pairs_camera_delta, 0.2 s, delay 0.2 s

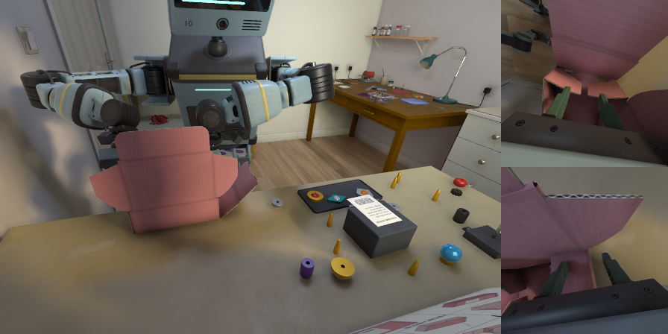R -308 70 616, 14 99 -5, -96 12 -26, 64. L -125 48 715, -10 88 47, 30 48 -83, 52. Base. Camera 476, 2 -87 -49

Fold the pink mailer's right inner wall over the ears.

R: position x=+4 y=+32 z=+20 rotation rx=+0.4 ry=-0.2 rz=-0.1 grip=-18 | L: position x=-1 y=+10 z=+8 rotation rx=+0.4 ry=+0.1 rz=-0.2 grip=-1
